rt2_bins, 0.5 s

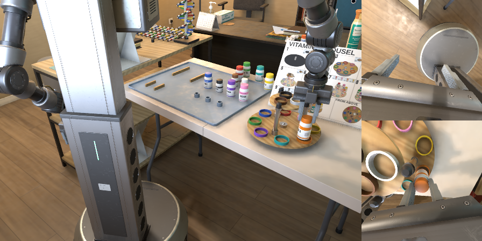R 5 -708 844, 0 0 -100, -28 -96 0, 34. L 95 248 584, 8 -3 -100, -13 -99 2, 110. Base. Camera -934 -457 1373, 84 17 -51, 18 -98 -3

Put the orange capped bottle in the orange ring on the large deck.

0 129 125 121 126 127 128 192 128 128 128 128 128 128 0 128 128 128
